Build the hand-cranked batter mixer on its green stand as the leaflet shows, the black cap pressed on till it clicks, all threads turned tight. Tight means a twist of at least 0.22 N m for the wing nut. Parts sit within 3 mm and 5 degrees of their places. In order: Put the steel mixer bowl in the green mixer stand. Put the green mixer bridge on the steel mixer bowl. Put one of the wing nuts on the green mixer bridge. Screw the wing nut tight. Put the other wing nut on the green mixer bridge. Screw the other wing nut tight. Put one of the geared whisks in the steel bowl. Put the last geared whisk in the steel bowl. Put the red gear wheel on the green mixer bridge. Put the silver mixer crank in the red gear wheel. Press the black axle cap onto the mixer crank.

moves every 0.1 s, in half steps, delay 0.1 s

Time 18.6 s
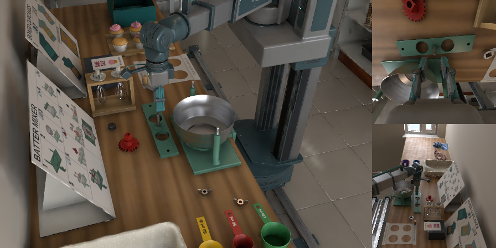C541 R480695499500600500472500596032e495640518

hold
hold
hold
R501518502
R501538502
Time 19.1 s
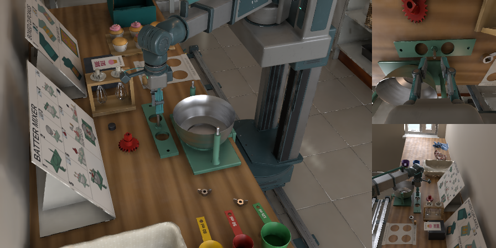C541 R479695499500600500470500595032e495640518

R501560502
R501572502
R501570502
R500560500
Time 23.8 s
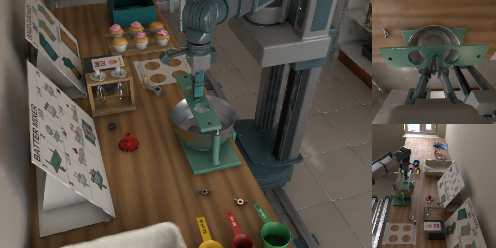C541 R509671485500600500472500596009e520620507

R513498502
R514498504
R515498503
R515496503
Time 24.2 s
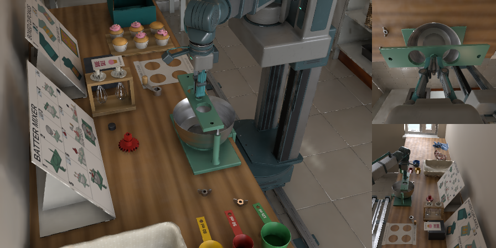C541 R511671486500600500472500596009e522620508

R515496503
R515498503
R516498505
R516500505
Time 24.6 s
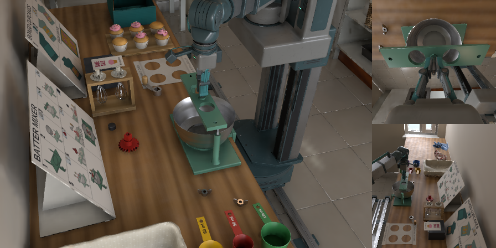C541 R514671486500600500472500596009e524620508

R514502504
R508506502
R504510500
R502512499
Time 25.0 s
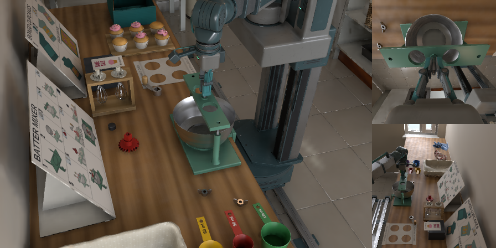C541 R515672487500600500472500596009e526620509

R500514500
R500514500
R500514500
R500514500
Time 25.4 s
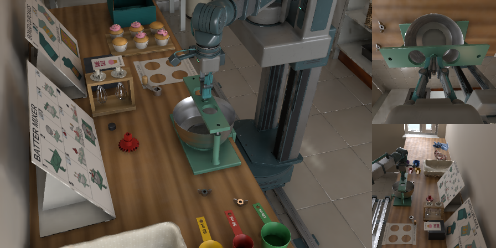C541 R515674487500600500472500596009e526623509

R500514500
R500512500
R500514500
R500512500
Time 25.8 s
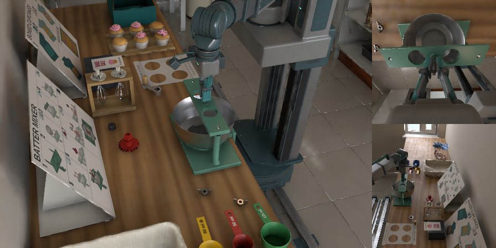C541 R515676487500600500472500596009e526624509

R500514500498500501500
R500512500
hold
hold
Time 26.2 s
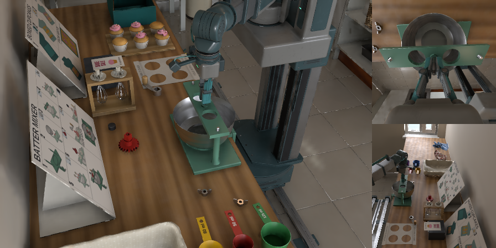C541 R515679487499600499472500596009e526627509

hold
hold
R500502500500500500522
hold
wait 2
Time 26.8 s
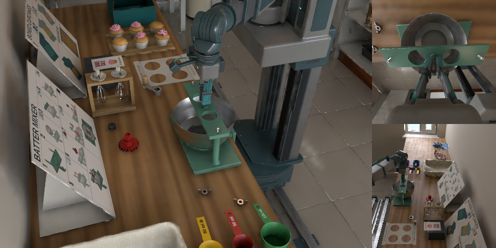C541 R515679487499600500472500596010e526627509

hold
hold
hold
hold
R500480500
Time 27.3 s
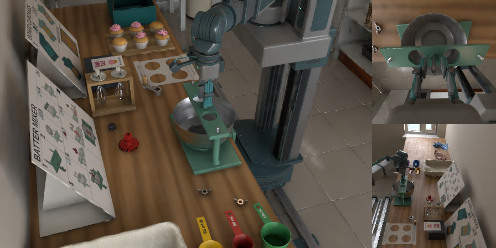C541 R515679487499600499472500596031e526627509

R500458500
R502422499500502500500
R502398495500504500500
R509394475500508500500
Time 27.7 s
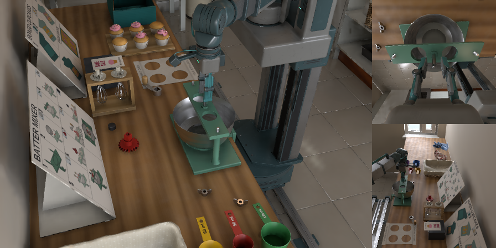C541 R515670487499600499473500596031e526619509

R518410449500512500500
R530450416500514500500
R539488391501518497500
R543524377501518497500
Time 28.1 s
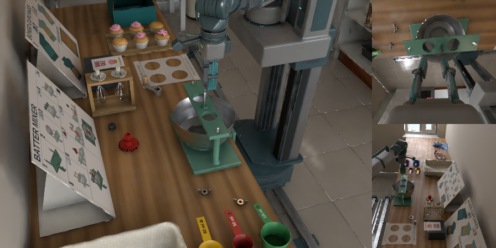C541 R519660477499600499479500598031e529610499

R544546374499520498500
R543562377500518500500
R544572379500520500500
R542578383500518500500
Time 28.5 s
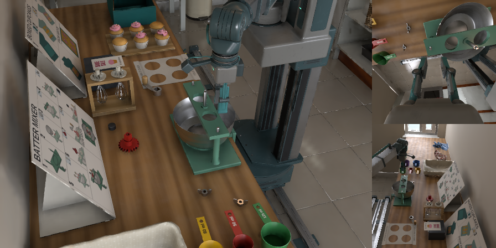C541 R526668457500600500490500599031e534616480

R541584385499520498500
R539588391499520498500
R538592393499520498500
R538596396498518501500
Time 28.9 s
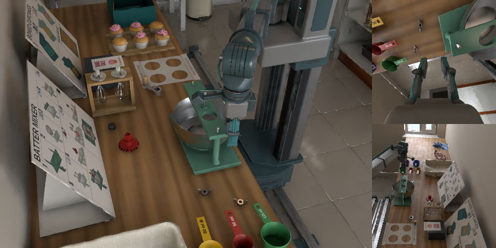C541 R532681440500600500500500600031e538628464

R536602402498518501500
R531608413498518501500
R527608427500518500500
R518596452
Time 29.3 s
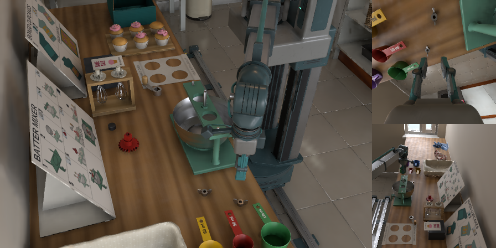C541 R537695427500600500509500600031e542638453

R510576472499508498500
R503548489
hold
hold
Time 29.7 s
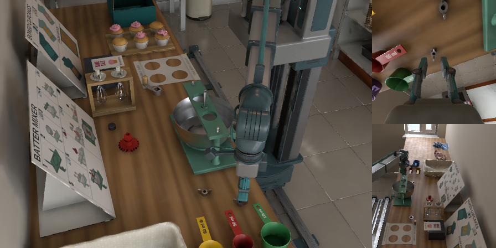C541 R538707422500600500514500599031e543650447

hold
hold
R498512501
R498524501501502502500
R496540502
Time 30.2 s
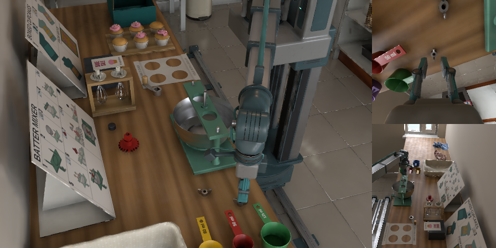C541 R538707422500600500514500599031e543651447

R497550499
R498548501500500500500
R500540500
R500526500
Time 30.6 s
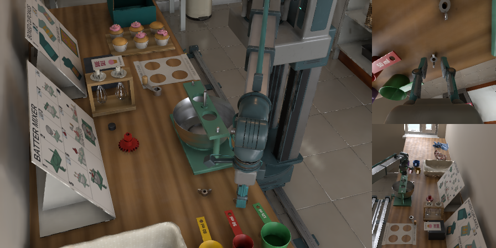C541 R538715422500600500514500599031e543658447

hold
hold
R500500500500500500477
R500500500
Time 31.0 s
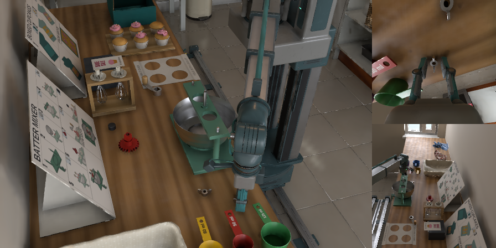C541 R538717422500600500514500599032e543659447

hold
hold
hold
hold
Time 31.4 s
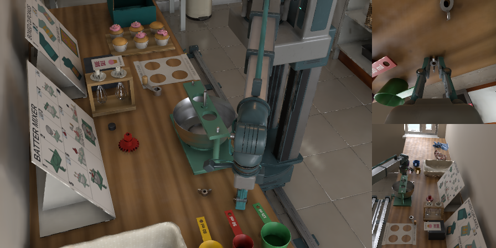C541 R538717422500600500514500599017e543659447

hold
hold
R499482503500496500500
R498462508500492500500
R490430524500482500500
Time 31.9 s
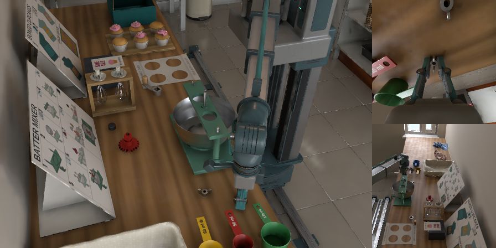C541 R538717422500600500514500599017e543659447

R483408541500474500500
R476394558500466500500
R472388574500462500500
R469388582500458500500
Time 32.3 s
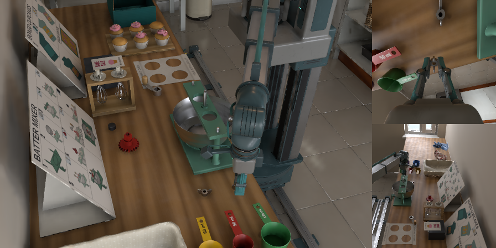C541 R535703429500600500500500600017e541644455

R466392589500458500500
R464394594500458500500
R461400598500458500500
R462410599501460502500
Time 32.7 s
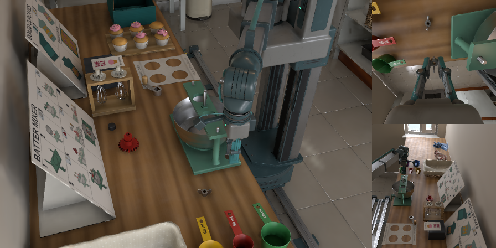C541 R531688440500600499480501598017e537633465

R463426597503464501500
R469456578503470501500
R478486557502478499500
R486502533
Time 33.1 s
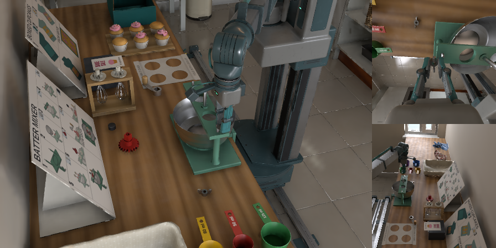C541 R525675456500600500459500591017e532622481

R494506514500494500500
hold
hold
hold
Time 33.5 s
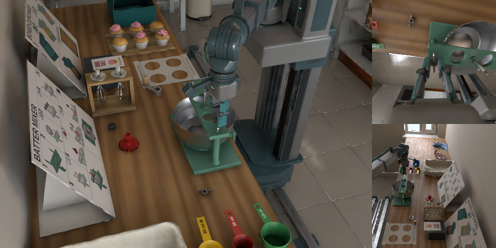C541 R523675459500600500456500590017e531623482

R501502502
R501506502
R501510502
R500514500
R500514500
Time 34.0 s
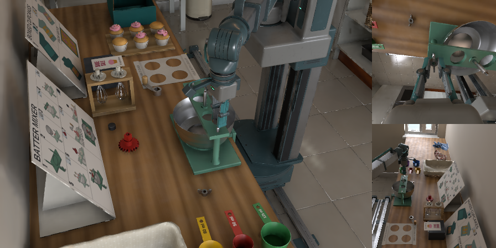C541 R523676459500600500456500590017e531624483

R500514500
R500514500
R500514500
R500514500
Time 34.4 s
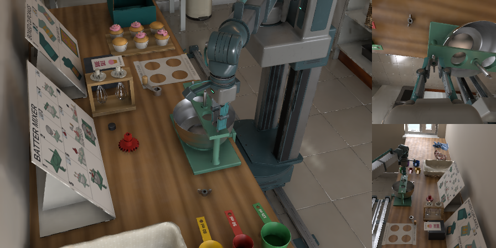C541 R523679459500600500456500590017e531626483

R500514500
R500514500
R500514500
R500512500
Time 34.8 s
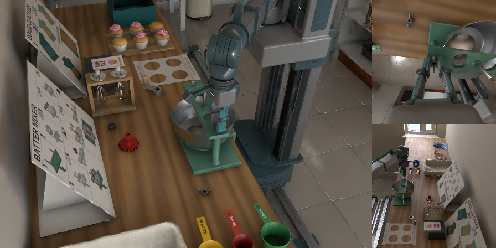C541 R523681459500600500456500590017e531628483

hold
hold
hold
R501502502500500500529
hold
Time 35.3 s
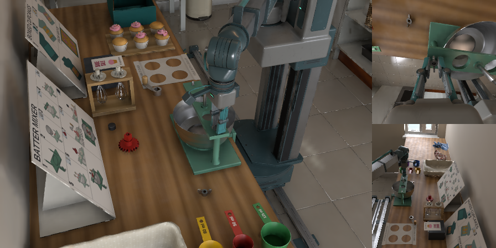C541 R523682459500600500456500590017e531629483

hold
hold
hold
hold
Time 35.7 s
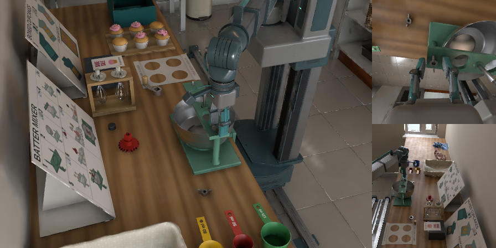C541 R523682459500600500456500590046e532629483

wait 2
R486496499
R459486495
R444482501
R444484518
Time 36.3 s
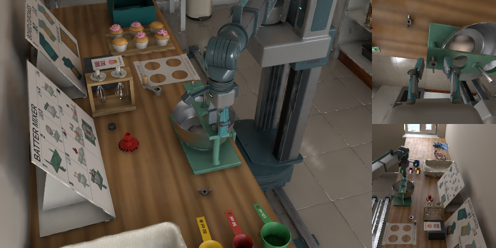C541 R521681459500600500456500590046e528627482

R458492540
R469498562
R489500565
R518500554
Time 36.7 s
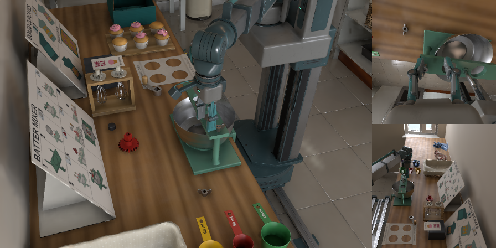C541 R514680465500600500456501590047e523627489

R547500541
R568500534
R568500521
R557500497
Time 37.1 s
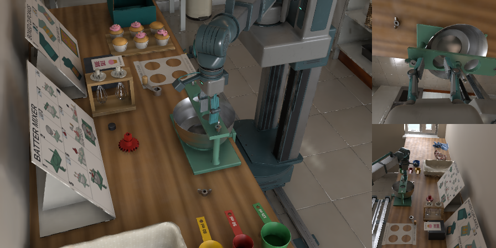C541 R520680472500600500456500590046e530627495

R540502465
R533502439
R511502435
R480502445
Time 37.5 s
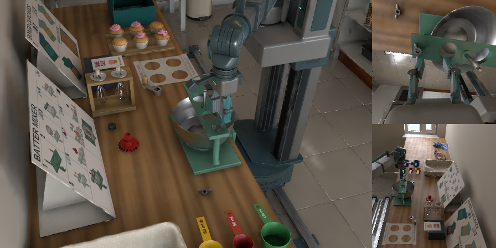C541 R526680469500600500456500590045e534627492

R451500458
R434500465
R432500479
R443502503
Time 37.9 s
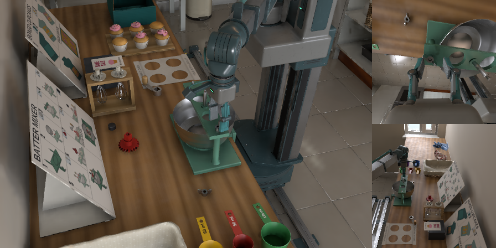C541 R520680460500600500456500590046e528627483

R459502533
R468500560
R487500566
R520500555
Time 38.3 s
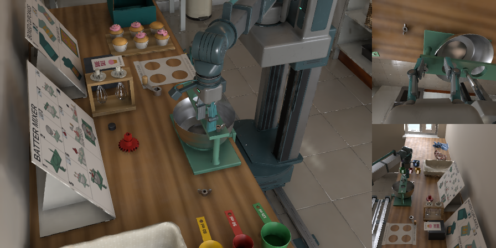C541 R514680464500600499456501590046e523627489

R549500542
R568502534
R568502521
R556500495
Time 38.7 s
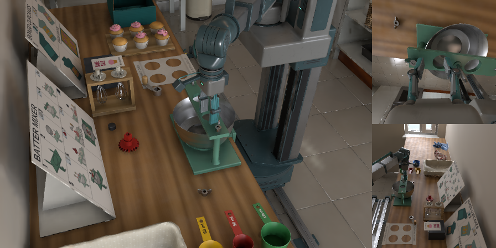C541 R520680472500600500456500590046e530627495

R540500465
R532500440
R511500435
R480500445
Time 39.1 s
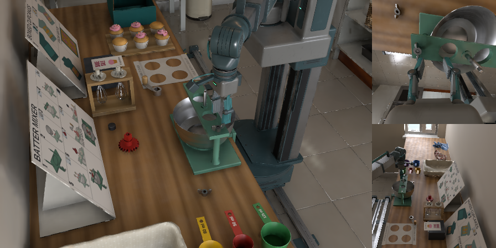C541 R526680469500600500456500590045e534627492

R451500458
R432502466
R432502479
R443502503
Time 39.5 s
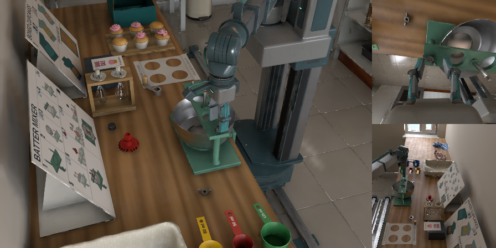C541 R522680461500600500456500590046e530627484

R459500533
R468500560
R489500565
R520500555
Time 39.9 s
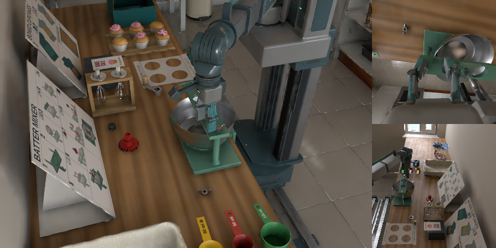C541 R514680463500600499456501590047e523627486

R549500542
R568500534
R568502521
R556500495
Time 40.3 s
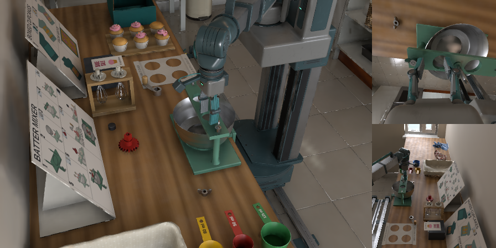C541 R520680472500600500456500590046e530628495

R540502465
R532500440
R511500435
R480500445
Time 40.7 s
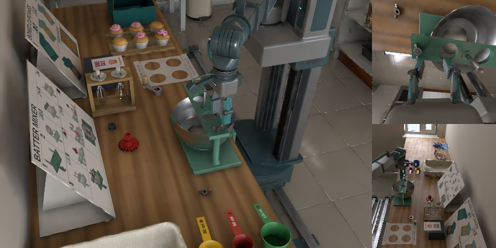C541 R526681469500600500456500590045e534628492

R451502458
R432502466
R432502479
R443502503
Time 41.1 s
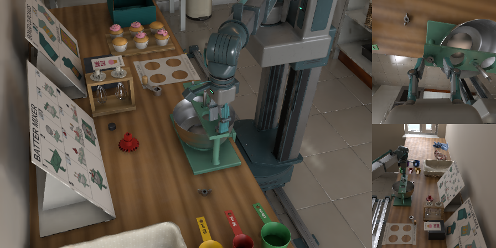C541 R522681461500600500456500590046e530628484

R460500535
R468500560
R489500565
R520500555
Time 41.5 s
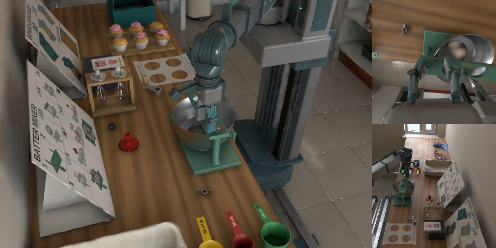C541 R514681463500600499456501590047e523628486

R549500542
R568500534
R568500521
R557500497
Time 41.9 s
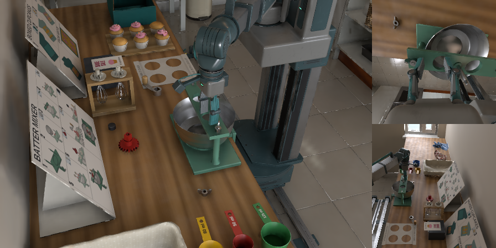C541 R520681471500600500456500590046e530628495

R540502465
R532502440
R506502435
R468504444
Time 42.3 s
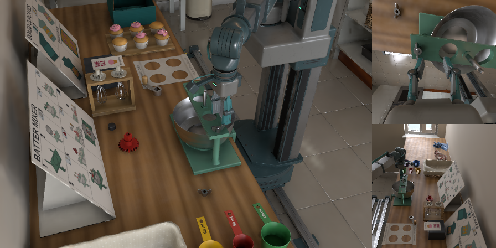C541 R527681467500600500456500590045e535628489

R455508458
R472512469
R497514477
hold
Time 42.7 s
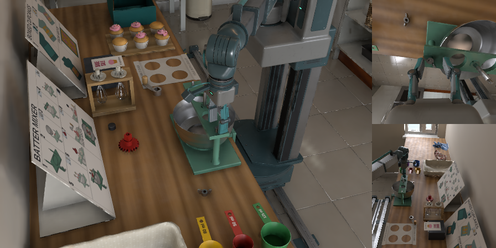C541 R522682461500600500456500590046e531629484

R509504495
hold
hold
R500500500500500500462
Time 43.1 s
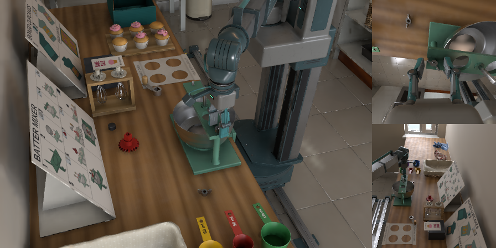C541 R523683459500600500456500590046e531630483

R500500500
hold
hold
hold
